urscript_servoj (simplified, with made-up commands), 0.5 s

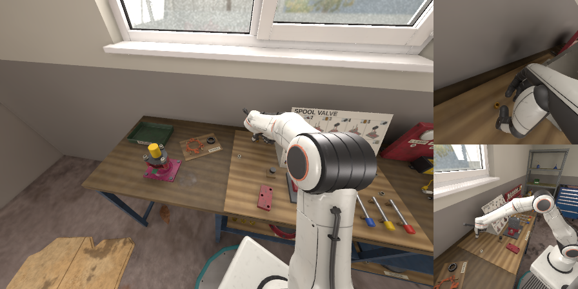R joints -38 33 91 -64 49 100, 691 354 49, 17 21 -96, 82 -58 2, 12, tips 24 43 154, 25 91 157, 9 61 105, -14 57 94, -31 55 85. Torso joints 471. Base. Camera 7 204 687, 56 40 -73, 58 -82 0
servoj([-0.6551, 0.5703, 1.5865, -1.1214, 0.8492, 1.7532])
rq_move(233)
set_thumb([0.024, 0.043, 0.154])
set_index([0.025, 0.091, 0.157])
set_middle([0.009, 0.061, 0.105])
set_ring([-0.014, 0.057, 0.094])
set_little([-0.031, 0.055, 0.085])
set_torso([0.471])
set_base([0.000, 0.000, 0.0000])

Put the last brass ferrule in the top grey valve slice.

servoj([-0.6563, 0.5895, 1.5816, -1.1309, 0.8405, 1.7724])
set_index([0.025, 0.090, 0.157])
set_middle([0.009, 0.061, 0.106])
set_little([-0.030, 0.055, 0.085])
